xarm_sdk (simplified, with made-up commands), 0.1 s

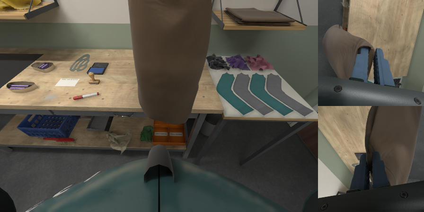R 480 -96 1181, 37 25 -89, -93 9 -36, 7. L 475 44 1225, 37 27 -89, 93 -10 36, 10. Base. Head 0 49. Camera 105 1 1184, 66 0 -75, 0 -100 0
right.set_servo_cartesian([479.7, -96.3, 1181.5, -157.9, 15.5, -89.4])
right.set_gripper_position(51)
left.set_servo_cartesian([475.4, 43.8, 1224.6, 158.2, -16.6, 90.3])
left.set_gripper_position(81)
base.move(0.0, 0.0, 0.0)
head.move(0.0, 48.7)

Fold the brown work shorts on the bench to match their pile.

right.set_servo_cartesian([482.6, -96.9, 1180.6, -158.1, 15.5, -89.4])
right.set_gripper_position(43)
left.set_servo_cartesian([478.4, 43.3, 1223.7, 158.5, -16.6, 90.3])
left.set_gripper_position(43)
base.move(1.8, 0.1, 0.0)
head.move(0.1, 48.7)
